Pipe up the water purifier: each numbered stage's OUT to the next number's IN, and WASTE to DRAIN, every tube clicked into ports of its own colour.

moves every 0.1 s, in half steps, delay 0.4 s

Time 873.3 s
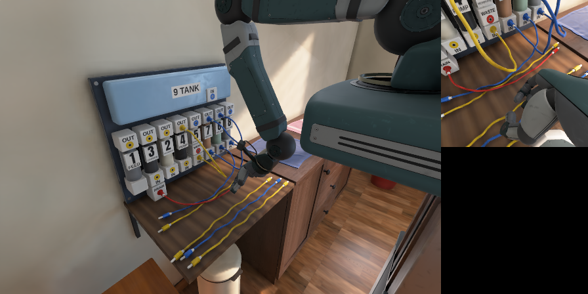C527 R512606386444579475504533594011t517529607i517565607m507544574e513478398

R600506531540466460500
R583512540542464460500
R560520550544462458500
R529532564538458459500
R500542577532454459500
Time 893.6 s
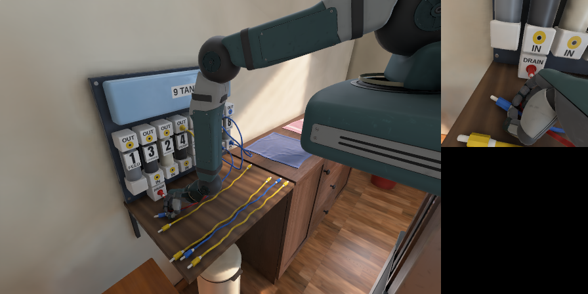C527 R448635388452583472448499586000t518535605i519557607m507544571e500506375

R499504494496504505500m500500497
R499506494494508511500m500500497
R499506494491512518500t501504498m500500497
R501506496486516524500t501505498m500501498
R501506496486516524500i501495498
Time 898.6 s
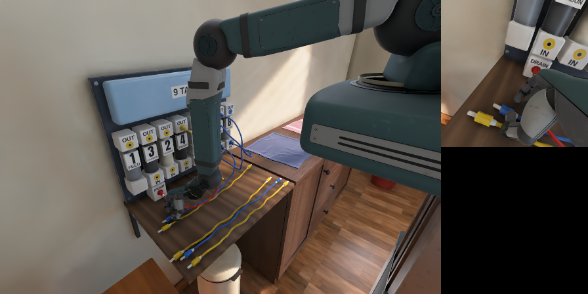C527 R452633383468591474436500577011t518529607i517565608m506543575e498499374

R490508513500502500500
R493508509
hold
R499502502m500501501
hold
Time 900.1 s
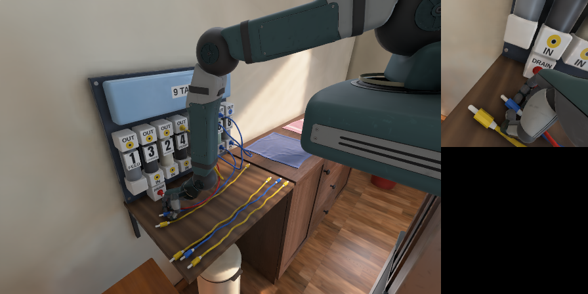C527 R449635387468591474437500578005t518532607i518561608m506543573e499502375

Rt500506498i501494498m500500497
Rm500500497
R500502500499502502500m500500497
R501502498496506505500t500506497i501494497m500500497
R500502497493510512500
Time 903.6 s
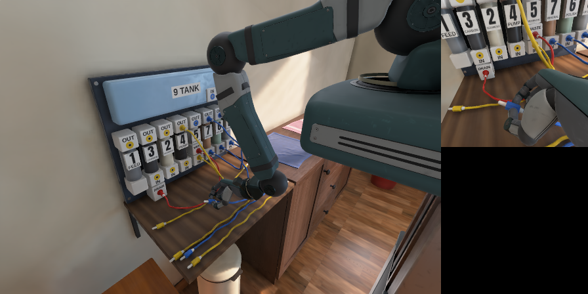C527 R489613382430568478474505596001t516535606i518558609m506545562e502495384

R440416483488492483500
R451416491488498480500
R475416508483506476500
R504418527481516472500
R538432546480526474500
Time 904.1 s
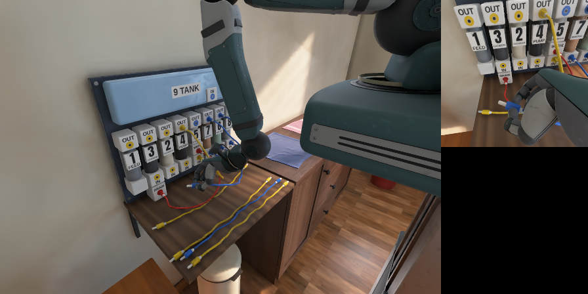C527 R475591375444575465465517592001t516535606i518558609m506545562e503459373

R564450558482532475500
R572462567482536478500
R568464575482540481500
R551466587483542486500
R534470596486544492500
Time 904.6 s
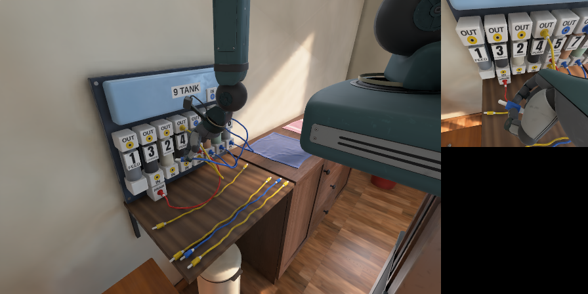C527 R476571380455579459483538591001t516536606i518558609m506545562e521431371

R511480601488546498500
R496492604489548504500
R486508604491548505500
R481520600489546507500
R483530589492542507500
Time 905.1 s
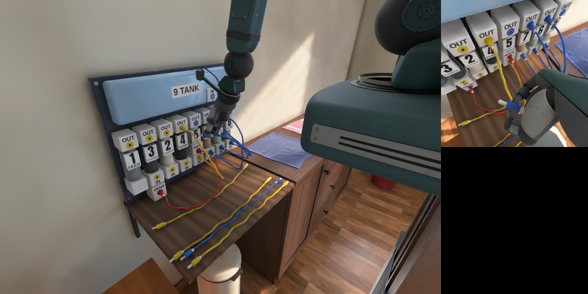C527 R488561401450579464522552583001t516536606i518558609m506545562e535423377

R487534574494536508500
R490530558497528508500
R492524545498522506500
R497518533499516504500
R497514523499510502500
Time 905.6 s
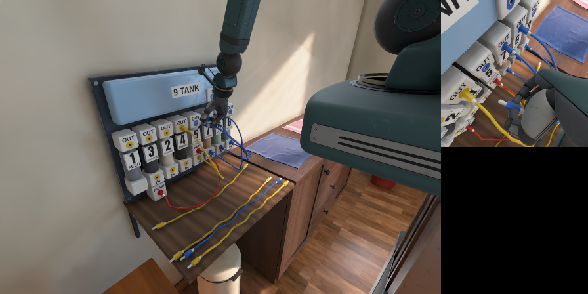C527 R483565426434573482549560563001t516536606i518558609m506545562e532433388

R500508513
hold
hold
hold
R493496509494500495500
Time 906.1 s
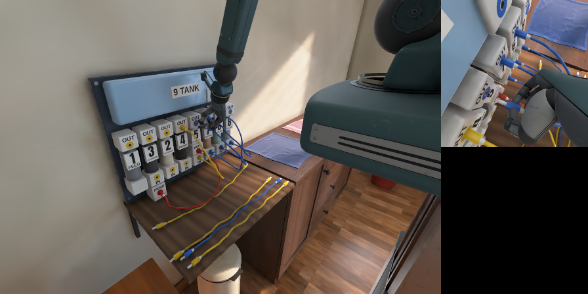C527 R481571436429570491556564553001t516536606i518558609m506545562e530438393

R485494516489500488500
R485494516
R490498510
R492500507
R495500506
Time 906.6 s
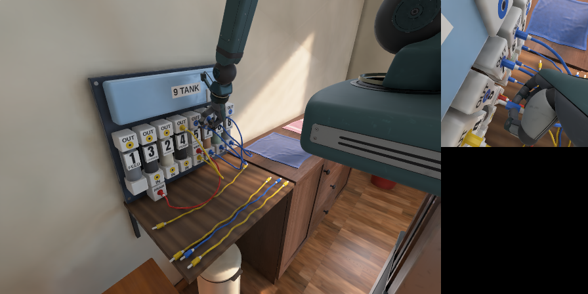C527 R480571437430571490557564552001t516536606i518558609m506545562e530439393

R495500506
R495500506498500499500
R493498505
R496498505
R498500503
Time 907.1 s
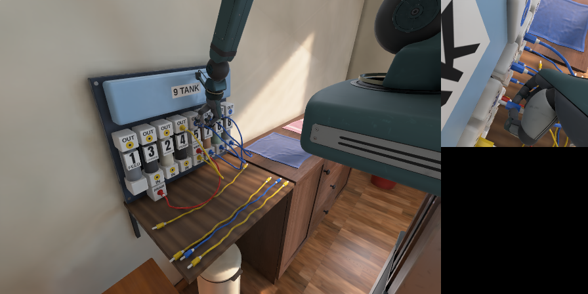C527 R477570440433573487559563550001t516536606i518558609m506545562e530440394

hold
hold
R496500505503500502500
R491500508506500505500
R488498511
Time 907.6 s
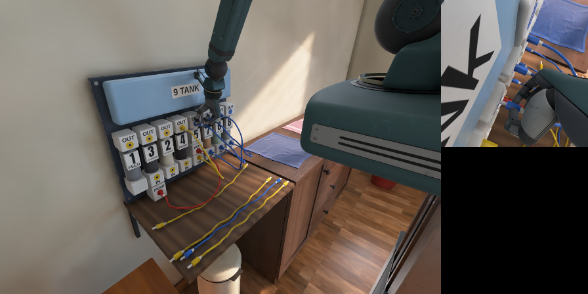C527 R476570441433573487560563549001t516536606i518558609m506545562e529441394

R484496513
R484498513
R483496515
R479494517502500501500
R477494520
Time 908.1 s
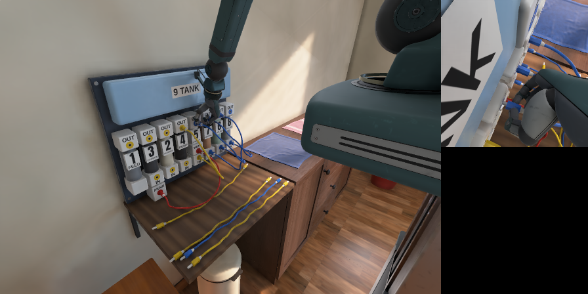C527 R475570442432572488558564551001t515536606i518559609m506545562e529441395

hold
hold
hold
hold
R492496507t506521486i506476483
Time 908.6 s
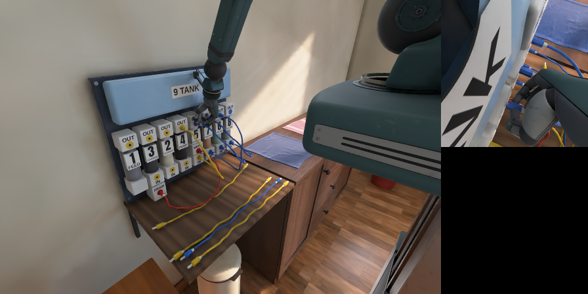C527 R474570443431571489558564551000t514537605i518559609m506545562e529442395

R499498502t502508496i502490496
R502498501t500499500i500501500
R500498500t499497500i499503500
Rt499495500i499505500
R502496501t501492500i499505498m500499505
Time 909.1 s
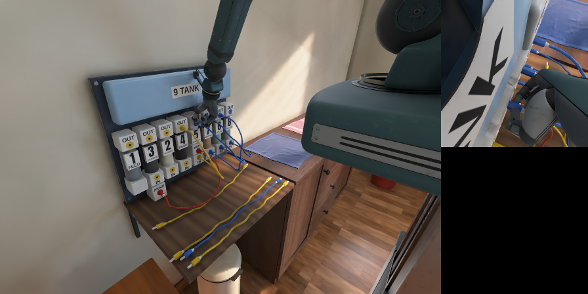C527 R474570443430571490558564551000t514537606i518560609m506545562e528442395

R516480505498502499500t503494501i500504498m500499506
R530458504t503497500i500501498m500501507
R529440482507490501500t502500500m500500506
R516436451515476504500m500500505
R492458420519464505500i500499500m500499504
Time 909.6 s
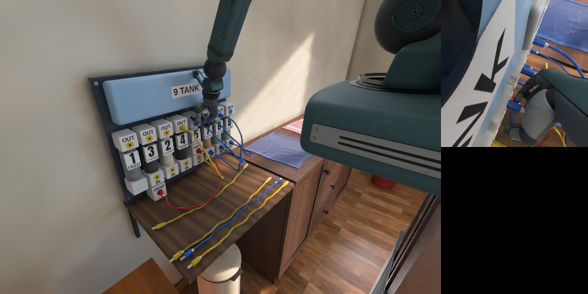C527 R475568443431571490558564551011t515529606i517566608m506544566e530440394

R473486399521456506500m500500502
R465504390521454506500
R463512389519456505500
R465524390518456507500
R462540393518456507500
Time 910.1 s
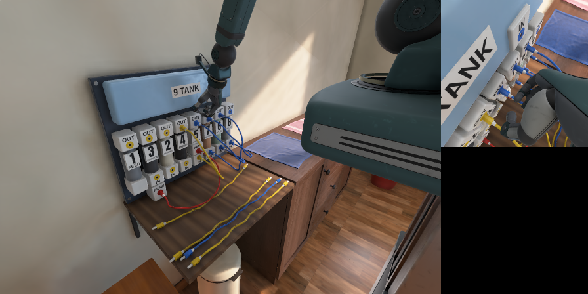C527 R476556428431571483542557571011t517529606i517566607m506544574e534428384

R465562406519460508500
R471580418519462508500
R476592430519466508500
R480600441521468509500
R482608452521472509500
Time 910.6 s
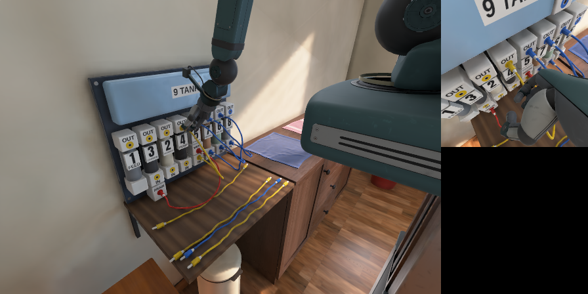C527 R468563403437571470509546589011t517529606i517565607m506544574e527429377

R484610459519474508500
R486612463519476508500
R486612466520476511500
R486612469520478511500
R486610469520478511500
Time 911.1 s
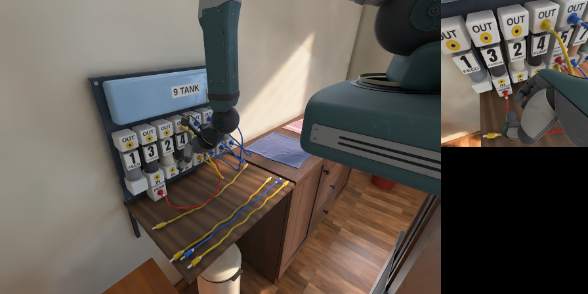C527 R463592386442573465477526594011t517529606i517565607m506544574e504460377

R490598474517482508500
R492582478515484507500
R493560487512488504500
R496540492508494503500
R498520496503498502500
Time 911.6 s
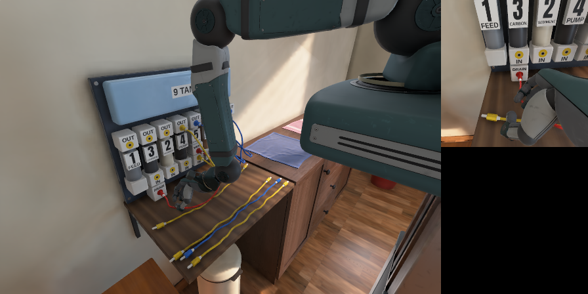C527 R459620377443575466456507590011t517529606i517565607m506544574e497493373

hold
R500500500500500500500
hold
R497500500
R484500500501498498500
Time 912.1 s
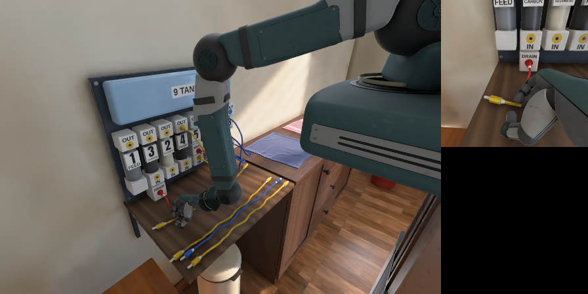C527 R458630375443575468451500587011t517529606i517565607m506544574e498505371

R470500499504494495500
R461502497505492494500
R460504496503492492500
R463512496502494494500
R468518498502494497500
R480520499502496497500
R492518501
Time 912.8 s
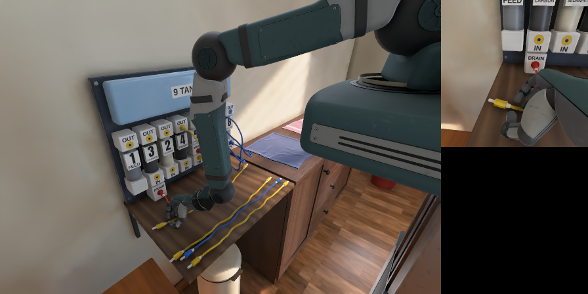C527 R452630374447578467447500585011t517529606i517565607m506544574e497503369

R499512502
hold
R500500500m500500501
hold
Rt501504500i501496500
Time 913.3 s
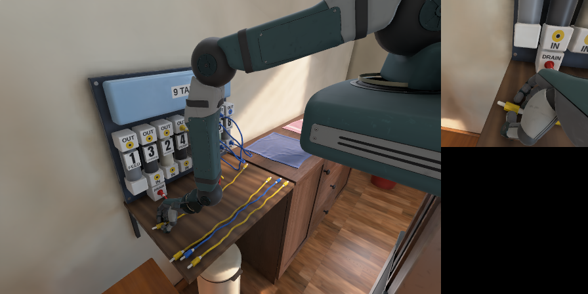C527 R446635374450580466444500583011t517529606i517565607m506544574e497507367

Ri501495500
hold
Rt500498500i500495500
Ri500495500
Ri500495500
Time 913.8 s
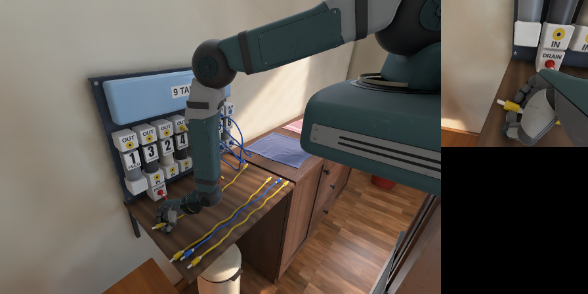C527 R446635374450580466444500583008t517531606i518563608m506544574e497507367

Rt500501499i500499499
Rt501505499i501498498m500500498
Rt501508498i501496497m500500497
Rm500500497
Ri500495498m500500497
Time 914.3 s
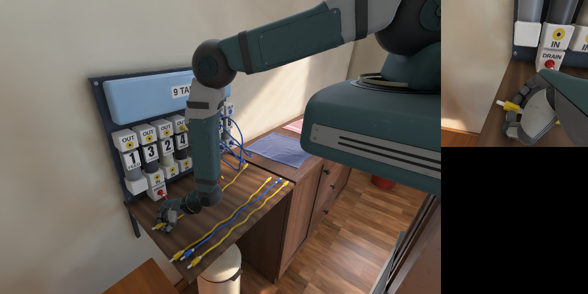C527 R446635374450580466444500583006t517529606i518557608m506544574e497507367

R500500500497504508500i501494498m500500497
R500502500492510517500m500500497
R503504500487514523500m500500497
R503502500484516526500
R502502501488512518500t500505498i501493497m500500497
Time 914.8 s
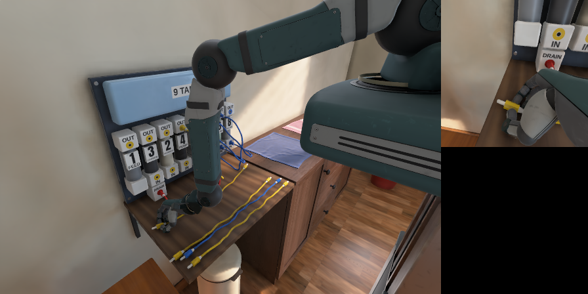C527 R446635374450579466444500583003t518533606i518558607m506544570e497508367

hold
R500502500
Rm500500497
Rt500508497i501491496m500501498
Rt501517491i503483490m500501500
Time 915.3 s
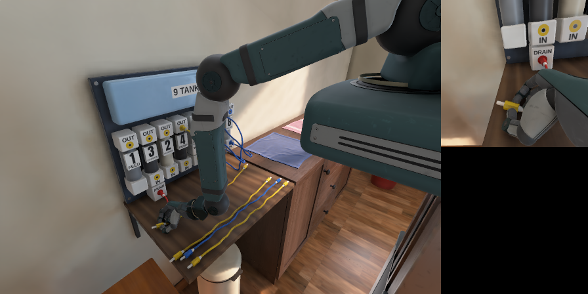C527 R445635374433566465453500588003t518533606i519558608m506544566e499515367

R501500498500500500500t503526483i506476482m500500501
R507492495t504529479i506474478
R512480489500498500500i507473478m500500499
R521466476500496500500
R536460465500494500500i507473477
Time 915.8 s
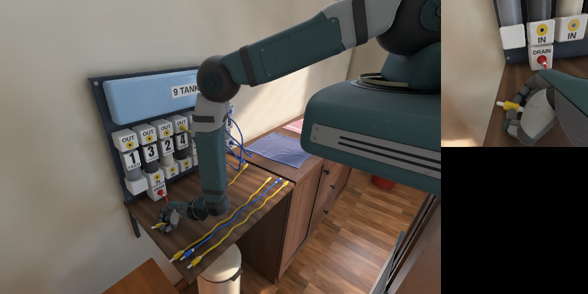C527 R445635374433566465453500589003t518534606i519557608m506545564e499515367

R552460447500492500500
R565462431499490502500
R571462426496490499500
R567460428488492496500
R541450456475506490500
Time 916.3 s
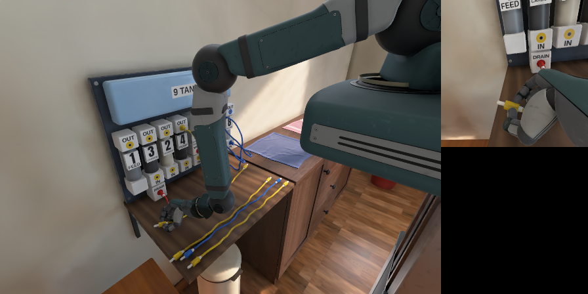C527 R452627368434566463451500587002t518535606i518558608m507545563e496507364

R507442488464520484500
R480434515460530483500
R467428532461534484500
R459428542464536484500
R457432548467536484500
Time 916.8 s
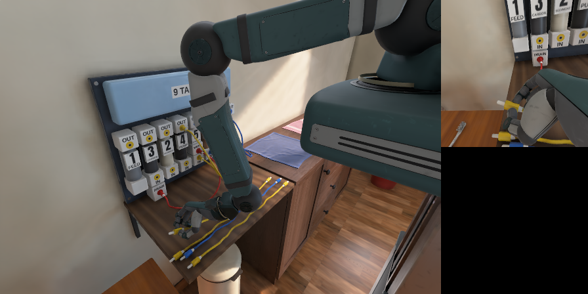C527 R467616353438563454450513586002t518535606i518558608m507545563e493493358

R453438552468538482500
R451440555468540482500
R451442555470540484500
R451444555472540488500
R451444555472542488500
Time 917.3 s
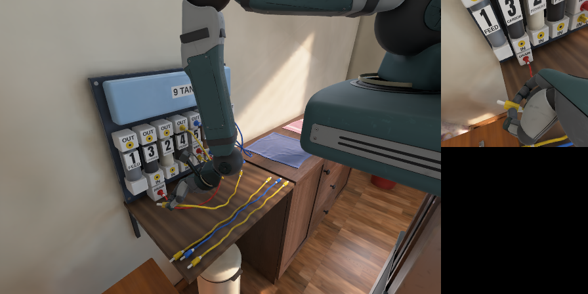C527 R457597363432557455483548586001t518535606i518558608m507545563e497465362

R450444553473544486500
R455448546474540487500
R462456541480536489500
R468464533485528490500
R474470526488522493500
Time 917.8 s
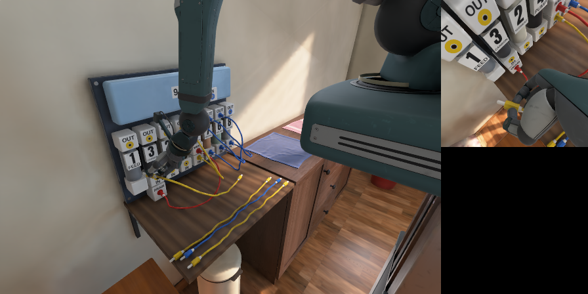C527 R443582377424555467521570568001t518535606i518558608m507545563e505449365

R481478518492516494500
R487486513495510496500
R494492508497506498500
hold
hold
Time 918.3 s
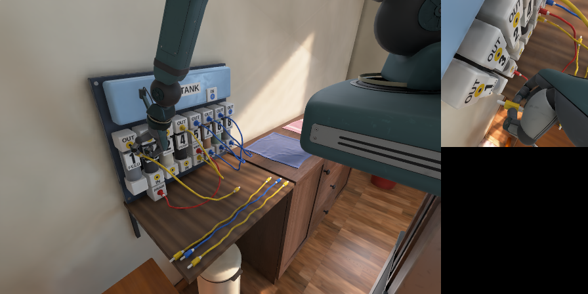C527 R434572386421557479542576549001t518535606i518558608m507545563e508445366

hold
R496500502501506506500
R493502505498512512500
R493502505497514513500
R492500507497514513500
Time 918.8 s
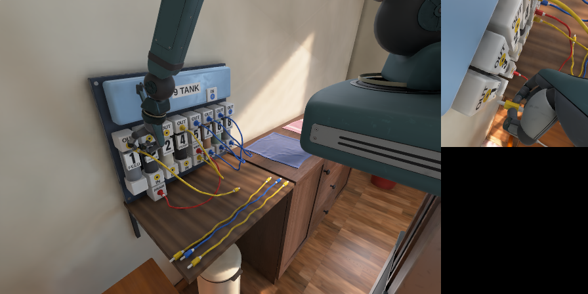C527 R433570388421559481547577544001t518535606i518558608m507545563e508445366

R492500507
R494500508499504502500
R494500508
R494500508
R495500506
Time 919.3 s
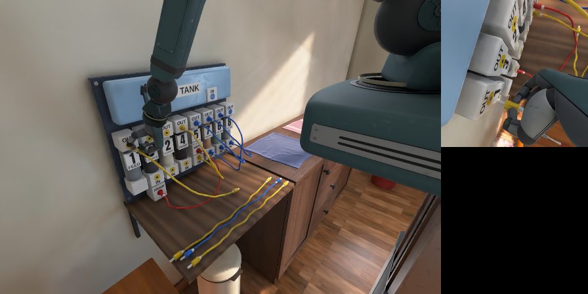C527 R430570390414550489543582538001t518535606i518558608m507545563e507446366

R495498506
R495498506500502500500
R496500505
hold
hold
